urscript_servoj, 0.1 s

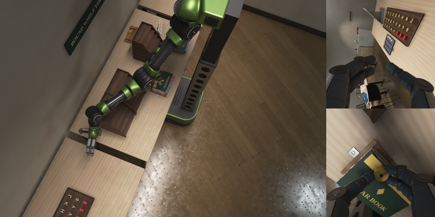R joints -70 14 70 39 -74 101, 188 262 87, 0 -1 -100, 78 -62 1, 17, tips 0 -18 145, 12 16 146, -12 16 146. L joints 59 38 55 -18 -71 47, 358 924 300, -19 91 -37, 13 -35 -93, 18, tips 0 18 146, 12 -17 147, -12 -17 147. Torso joints 836. Base. Camera -12 1059 1723, 5 -35 -94, -94 -33 7
servoj([-1.2179, 0.2526, 1.2153, 0.6821, -1.2912, 1.7590]) # right
rq_move(221) # right
set_thumb([0.000, -0.018, 0.145]) # right
set_index([0.012, 0.016, 0.146]) # right
set_middle([-0.012, 0.016, 0.146]) # right
servoj([1.0348, 0.6708, 0.9627, -0.3140, -1.2465, 0.8195]) # left
rq_move(219) # left
set_thumb([0.000, 0.018, 0.146]) # left
set_index([0.012, -0.017, 0.147]) # left
set_middle([-0.012, -0.017, 0.147]) # left
set_torso([0.836])
set_base([0.000, 0.000, 0.0000])

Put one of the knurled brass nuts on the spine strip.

servoj([-1.2761, 0.1486, 1.3537, 0.4379, -0.9354, 2.4192]) # right
rq_move(252) # right
set_thumb([0.000, -0.007, 0.141]) # right
set_index([0.012, 0.008, 0.143]) # right
set_middle([-0.012, 0.010, 0.144]) # right
servoj([1.0347, 0.6703, 0.9639, -0.3137, -1.2472, 0.8192]) # left
set_base([0.000, 0.000, -0.0003])
